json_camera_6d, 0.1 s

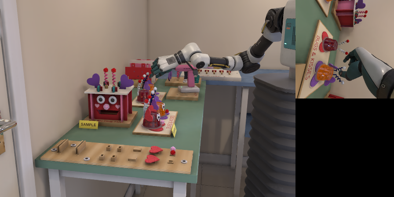R 34 -113 1591, -61 47 64, -69 9 -72, 19, tips 15 23 125, 15 71 126, 6 44 74, -10 41 66, -22 39 59. Base. Camera 434, 0 -96 -27
{"arm": {"position": [0.034, -0.113, 1.591], "rotation": [0.396, 0.877, -0.273, -0.688, 0.087, -0.721], "gripper": 0.019, "thumb": [0.015, 0.023, 0.125], "index": [0.015, 0.071, 0.126], "middle": [0.006, 0.044, 0.074], "ring": [-0.010, 0.041, 0.066], "little": [-0.022, 0.039, 0.059]}, "base": [0.000, 0.000, 0.000]}

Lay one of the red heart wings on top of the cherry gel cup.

{"arm": {"position": [0.056, -0.117, 1.571], "rotation": [0.568, 0.700, -0.432, -0.684, 0.110, -0.721], "gripper": 0.037, "thumb": [0.015, 0.012, 0.125], "index": [0.015, 0.083, 0.126], "middle": [0.006, 0.044, 0.074], "ring": [-0.010, 0.040, 0.065], "little": [-0.021, 0.039, 0.059]}, "base": [0.000, 0.000, 0.000]}
